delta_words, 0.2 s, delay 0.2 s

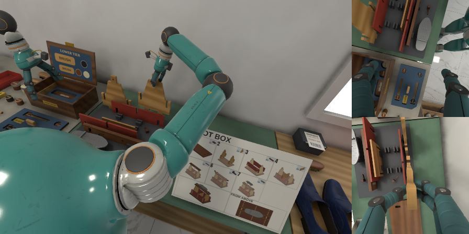R -47 453 749, -23 97 12, 35 -3 94, 5, tips 0 -11 144, 12 11 146, -12 11 146. L -471 440 621, 26 97 -2, -10 1 -99, 126, tips 0 75 145, 12 -74 147, -12 -74 147. Base. Camera 711, 7 66 75, 99 -11 0

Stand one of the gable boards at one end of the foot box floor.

R right 68 up 26 near 16 tipaway 1 cw 15 tipright 2 close 5t500528483i500477488m500477488 L right 1 B500500500
